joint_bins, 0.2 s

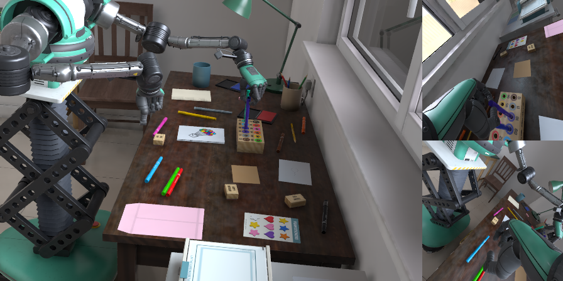R joints 55 85 -53 119 120 -75 -73, 350 -259 199, 0 0 -100, -17 99 0, 14, tips 18 26 107, 17 67 108, 7 43 74, -10 40 66, -22 39 59. L joints 65 17 -43 56 66 -64 -30, 665 74 147, 2 -8 -100, -64 76 -7, 3, tips 18 -34 107, 18 -57 109, 6 -45 64, -10 -43 57, -22 -42 51. Torso joints 260. Base. Camera 570 -1510 780, -2 90 -44, 100 6 8

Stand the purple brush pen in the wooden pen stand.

128 128 128 128 128 128 128 38 128 128 128 128 128 128 128 128 128 128 128 128 128 128 128 128 128 128 128 128 128 128 12 128 131 128 128 125 128 128 128 128 128 128 128 128 128 128 128 128 128 128
